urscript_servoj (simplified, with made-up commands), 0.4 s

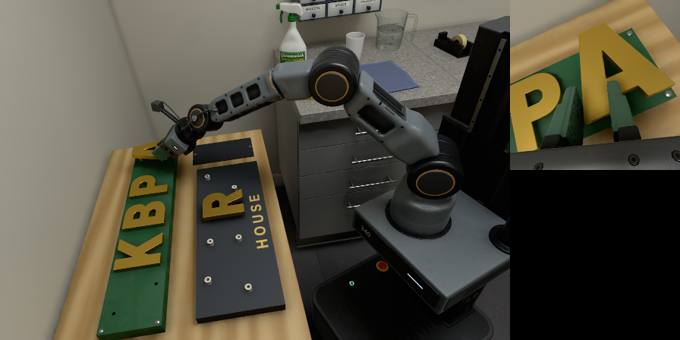R joints 43 41 77 -147 -9 -37, 582 -463 941, 65 -48 -59, -60 -80 0, 27. Torso joints 406. Base. Camera 654 380 1523, -29 -70 -65, -89 45 -9
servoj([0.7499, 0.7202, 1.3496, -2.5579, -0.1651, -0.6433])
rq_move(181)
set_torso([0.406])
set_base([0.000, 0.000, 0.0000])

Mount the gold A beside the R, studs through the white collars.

servoj([0.6911, 0.5636, 1.5532, -2.4992, -0.0697, -0.6747])
rq_move(255)
set_base([0.000, 0.000, -0.0003])
